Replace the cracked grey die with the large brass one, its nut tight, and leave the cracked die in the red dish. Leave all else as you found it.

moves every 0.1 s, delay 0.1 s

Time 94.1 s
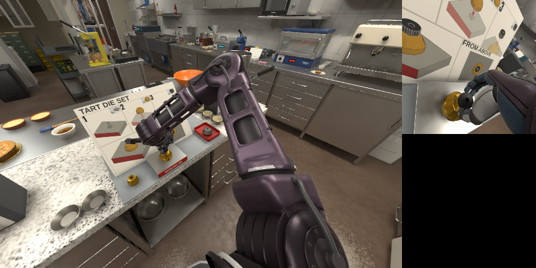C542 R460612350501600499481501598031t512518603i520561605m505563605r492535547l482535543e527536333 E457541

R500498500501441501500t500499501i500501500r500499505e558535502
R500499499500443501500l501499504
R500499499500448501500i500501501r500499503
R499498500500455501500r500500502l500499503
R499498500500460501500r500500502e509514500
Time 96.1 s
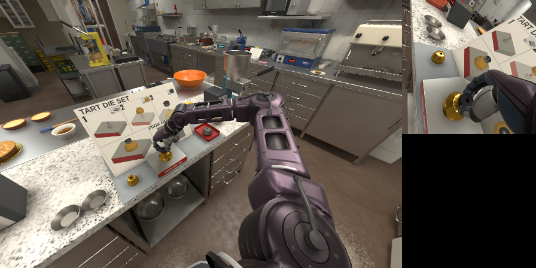C542 R460612350501600500404501529022t512523604i520556605m505558605r492533551l482533546e547552333 E457541

R500500499501555500500t502520493i499490497m500489496r500500498
R500500499501559500500t502518494i499491498m499490497
R500500499501562500500r499501499l500501499e458494506
R499501498500560499500t502517495e445475503
R499501498500559499500r500501499e434453495
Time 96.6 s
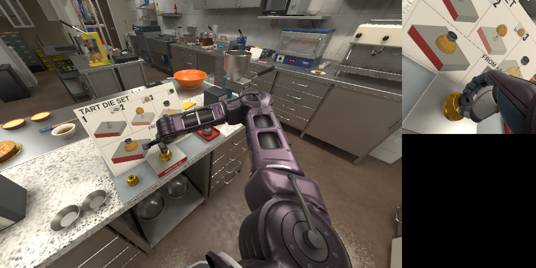C542 R460611349499600500467500595022t512523604i521557605m505559605r492534548l482534544e531549335 E457541

R500500499500558498500t503516495r500501499l500501499e428444485
R502500500500561498500e428452477
R501499499501551498500t502509498i499495499m500494498e442469477
R501499499501530499500t499501500i500499500m500501500r500500501l500499501e466484485
R501499499500499500500t499498500i500502500m500503500r500499501
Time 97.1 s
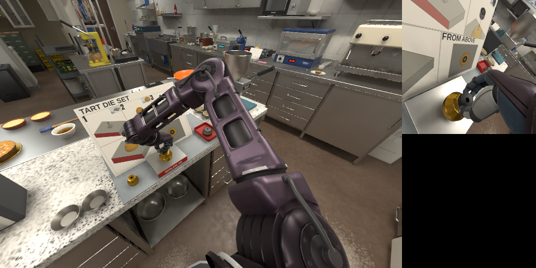C542 R461612350500600500550500586022t512522604i521557605m505558605r492535547l482535543e506531328 E457541

R501499499500469500500t499497500i500504500m500505500e517489501
R501500498499449500500t499497500i500505500e538495508
R500500497499440499500m500501500e557513516
R500500497499438500500t500498500r500500501l501500501e570531519
R500499499500439501500t501499500i499500500r500500503l501498502e572541514
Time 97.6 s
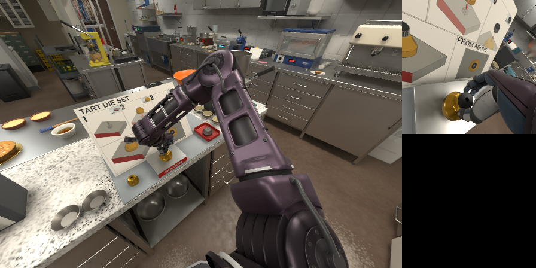C542 R461612350501600499504501600032t511518604i521562605m505563605r492534548l482534544e516530330 E457541

R499498499500439501500i499500500r500499503l501499505e568542507
R500498500501441501500t501499500r500499503l500499504
R500498500500445501500r500501503
R500498500500451501500r500501503l500500502
R499498500500456502500m501500500e511509499
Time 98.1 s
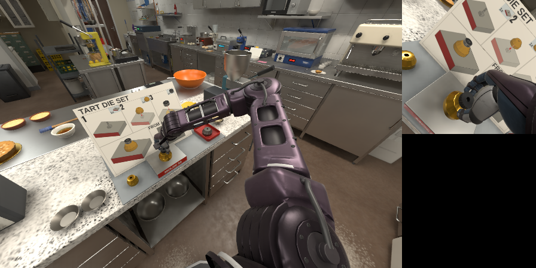C542 R460612349502600499414502551033t512516604i520562605m505562605r492534553l482533549e543544332 E457541

R499499501500460502500r500500502e509521501
R499499501500458501500e503532503
R500499500500456500500e495534504
R500499499500452500500t501505500i500494500m500495500
R499500498499446501500
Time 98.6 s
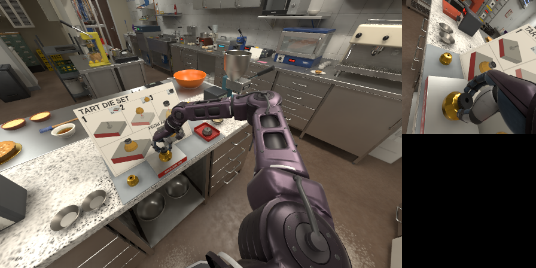C542 R460612350501600500401501490033t512516604i520562605m506562605r492534556l482533550e544554333 E457541

R498499498499451501500i500495500
R499499498499469501500t500501500m500499500
R500499498501488500500t500513497i499494498m499495498r500500499l500500499
Rt500525491i498489496m499490496r500500497l500500498
Ri498489496m499490496
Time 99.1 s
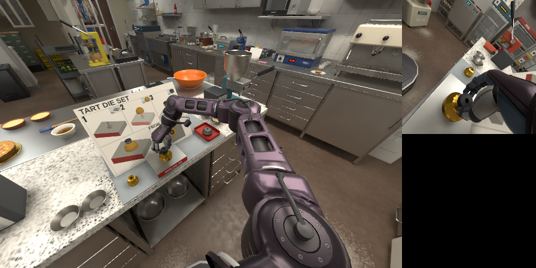C542 R460612349500600500425500433023t514521604i520556605m505557605r492534555l482533549e533560335 E457541

R499499499t500522493i499489497m500490497l501500498
R499499499500500500500r500500498l501501498
Rt500524492i499487497m500488496r500500498
R499499499500503500500t500526490i498487496r500500498l500500498
R499499499501521500500t499520494i498491498m500491497r500500498l500500498
R499500499501542500500t499519494m500492497r500500498
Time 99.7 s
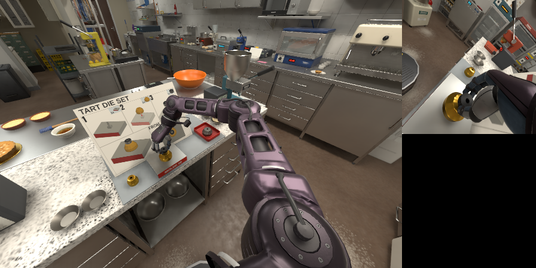C542 R460612350501600500425500434022t514521604i521555605m505556605r492534551l483534546e533560335 E457541

R500500499501553500500t499517495i499493498m500493498r500500498l500500498
R500500500500552500500t499513496i499494498m500494498r500501498l500501498
R500500500500548500500t500509498i499496499m500496499e518481495
R500500499500546500500t501509498m500494498
R500500499500546500500t502513496i499494498m500493497r499501499
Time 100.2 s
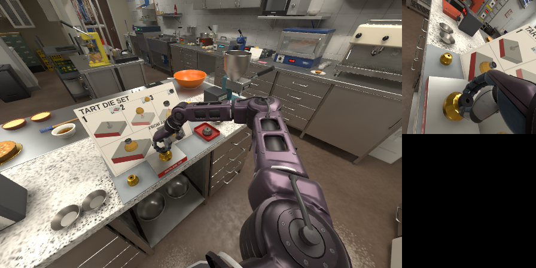C542 R460612350501600500400501505023t511521604i520556605m506558605r492534548l482534543e546555333 E457541

R500500500500549500500t503520494i499490497m499489496
R500500500501554500500t503522493i498489497m499488496
R500500500501558500500t504528489i498485495m499484494r500501500
R500500499501561500500t503528489e460495506
R500500498500562500500e447477503
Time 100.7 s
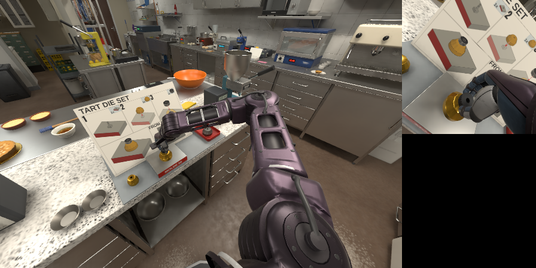C542 R460611350501600499439501579022t512522604i520556605m505558605r491535547l482535543e541552334 E457541

R500501498500562499500t503525491i497486496m499485495e433453495
R501500499501562499500t503521493i497488497m499488496e425445485
R502499499501562499500t503518495i497490498m499490497r500500499e426451476
R502499498501550499500t501510498i499495499m500495499e444469477
R501499498500527500500t499500500i501499500m501500500r500500501e469484485
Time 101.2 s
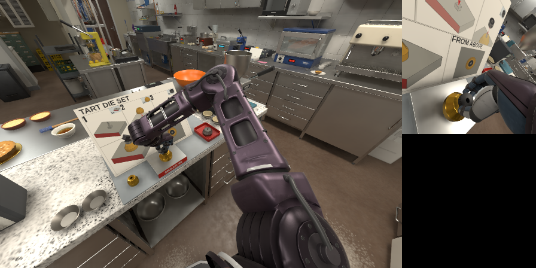C542 R460612350500600500537500593022t513522604i521556606m505558605r492536547l482535543e511534330 E457541

R501500498500496500500t499499500i501501500m500502500r500500501
R501500498499466500500t499497499i500503499m500504499e519490502
R501500498499447500500t499497499i500504499m500505499e541497510
R500500497499438500500m500502500e562516518
R499500497499437501500t500498500i500503500r500499501l500500501e572533519
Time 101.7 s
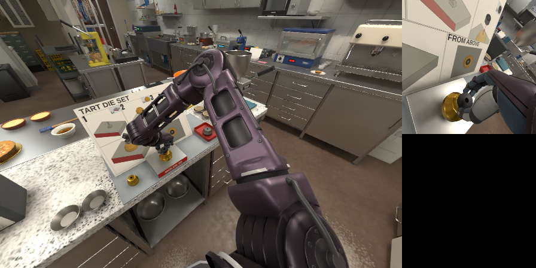C542 R461612350501600500524500597029t512518604i521559605m506562605r492536548l482535543e510528328 E457541

R499500498499438501500i499502500r500498503l500499503e573543514
R499498499500439501500r500498503l500499502e566541506
R500498499500441501500r500499505l500499504
R500498499500444501500
R499498500500451502500
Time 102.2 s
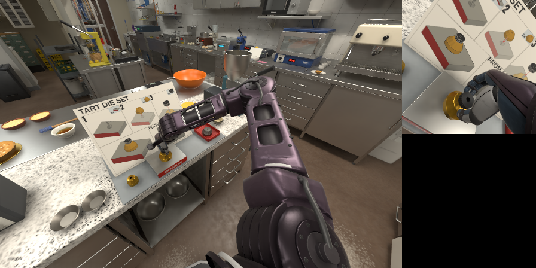C542 R460612349502600499430502571033t512516604i521562605m505562605r492534551l482533546e540544333 E457541

R498498500500456502500r500500502l500500501e513511499
R498498501500460502500l500500501e509522501
R500499500500458501500l500500501e502531503
R500499500500456501500e495534504
R500499499500451501500t501504500i499496500m500495500l501500501
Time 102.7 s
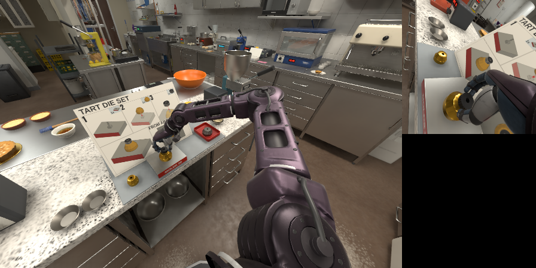C542 R460612350502600500400502495033t512516604i520562605m505562605r492534555l482533549e543554333 E457541

R499499499499445501500
R498498498499452501500i500496500m500495500
R499499498500473501500t500503501i500496501m500501500
R500499498501503500500t500504500i500499500m500498499
R501500498501533499500t501516496i499494498m500492497r500501498l500500499e527492497
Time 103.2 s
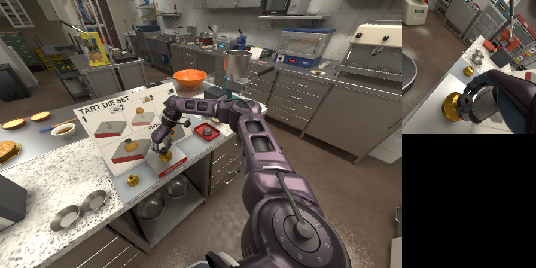C542 R460612349500600499424500435026t513519604i520558605m505558605r492534555l482533549e533560335 E457541

R501500499501550499500t502522493i499491497m499489496r500500497l500500498
R501500499501553500500t503523492i499489497m499489496
R500499498501550501500t504525491i498487496m499487495r500500498l500500498
R500499498500547501500t504527489i498485495m500485494r500500498l500500498e514485496
R500500498500546501500r500500498
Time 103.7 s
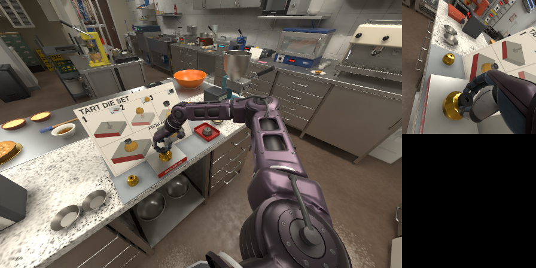C542 R460612350502600500400502499022t512522604i520557605m505557605r492534552l482533547e545555333 E457541

R500500498500547500500m500486494r500500498l501501498
R499499498501552500500t504524491i497487496m499487495r500500498
R499499498501556500500t504521492i497488496m499488495r500500498l500501498
R499499498501560500500t504520493i498489497m499489496r500501498
R499500498501561500500t504519494l500500498e452487505
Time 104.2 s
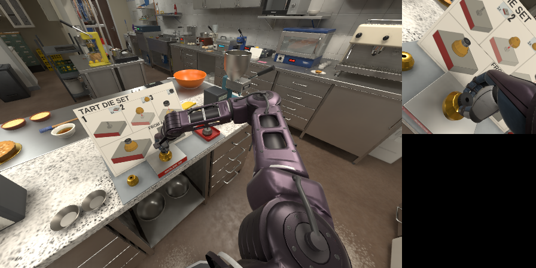C542 R460612350501600499433501574022t512522604i520557605m505557605r492534549l482534544e542553334 E457541

R498500497501561499500l500501499e437460499
R499500498501562498500r499501499e426443489
R500499499501562498500e424446479
R500498499502557499500t502513496i499492498m501493498e434461475
R500498499502537499500t500504499i500498499m500498499r501500500e458478481
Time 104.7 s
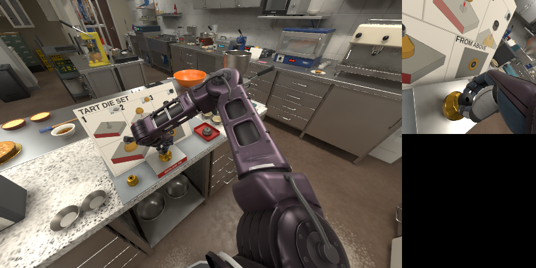C542 R460612350500600499538501592022t514522604i520557605m504557605r491535547l482535543e507533328 E457541

Rt499499500i500501500m500501500
hold
hold
Rt500503500m501500500r499499508l500497507
Rt501510498i499496499m501496499r499499506l500498506
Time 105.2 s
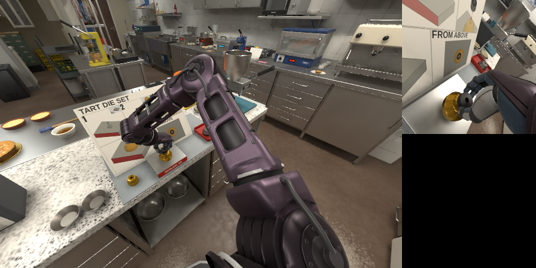C542 R460612350500600500558500582026t513520604i520559605m504558605r492535548l482535543e503530326 E457541

Rt501517496i499493499m500493498r499500502l500500501
R500499499500485500500t500507498i499497499m500497499r500500498l500501498e508493500
R500499499500463501500t500498500i500501500m499501500l500501498
R501500499500446501500t500496500i500503500m500503500r501500498l500500499e545498511
R501500498499440500500m500503500e562518518
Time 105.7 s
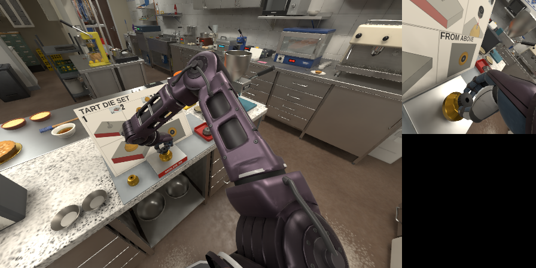C542 R461612350500600500530500595026t513520604i520559605m504559605r492534551l482534546e511528328 E457541

R500500498499439500500t500498500l500500499e572536519
R500499498500439501500t500498500r500500501l501500500e573544513
R500499499500440501500i500501500m500501500l501499502e564541505
R501499499500443501500r500499502
R501500500500447501500r500499502l500499503
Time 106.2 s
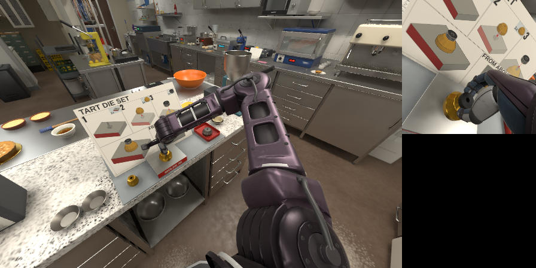C542 R460612349501600499442501581031t513517604i520561605m505561605r492534551l482534546e537543333 E457541

R500499500500453501500r499500502
R499499500500458501500r499500502e507510500
R499499500500460501500l500500502e504521502
R499500500500458501500m501501500r500500502e501530503
R500500500500455500500m501500500e493532504
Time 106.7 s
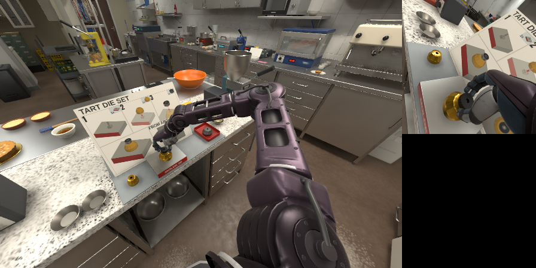C542 R460612350501600500401501516032t513517604i520562605m505562605r492533554l482533549e545548333 E457541

R500499499499450500500t500504500i500496500m500496500
R499499498499445500500
R498499498500454501500t500504500i500496500m500496500
R499500498500475501500t500503500i500496500m500501500
R500499498501506500500t500506499i499498500m500498499
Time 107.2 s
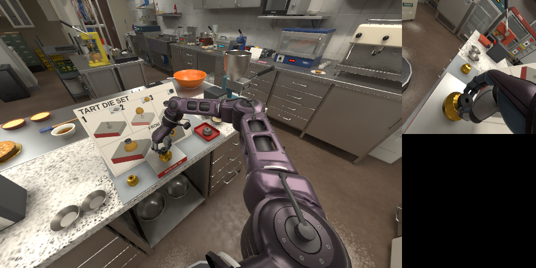C542 R460612350500600500423500436026t513519604i520558605m505558605r492534555l482533550e533560335 E457541

R501499498501535499500t501519495i499492498m500492497r500500498l500500498
R501500499501551499500t503529489i498487496m500486495
R500500499500553500500t504529488i498486495r500500497l501500498
R500499498500549501500t505529488i498484494m499484494l501501498e520483495
R500499498501546501500r500500498
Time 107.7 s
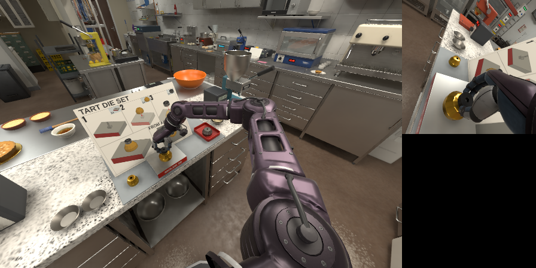C542 R460612350502600500401502484022t512523604i520557605m505557604r492534553l482533548e543557334 E457541

R499500498500544501500i497484495r500500498l500500498
R499500498500545500500t504526490i497486496m500486495r500500498l500500498
R499500498500551500500t504523492i497488497m500488496r500500498
R499500499501556500500t504521493m500489496r500500498l500500498
R499500499501560500500t504519494i498489497m500490497r500501498e465498506
